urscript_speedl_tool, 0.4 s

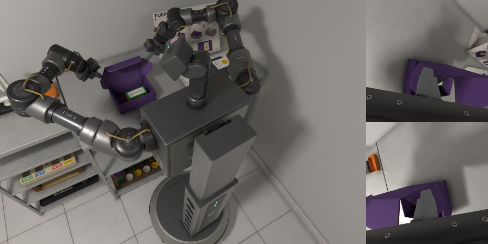R -173 900 1051, -54 84 -1, 75 49 45, 0. L -406 900 914, 27 84 47, 76 -48 44, 0. Base. Camera 1091, 2 82 57, 100 -3 0

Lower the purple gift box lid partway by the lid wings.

speedl(in_tool([-0.006, -0.035, 0.019, -0.01, 0.02, -0.01]), a=5) # right
rq_move(254) # right
speedl(in_tool([-0.007, 0.035, 0.016, 0.00, 0.00, 0.00]), a=5) # left
rq_move(255) # left
set_base([0.000, 0.000, 0.000])
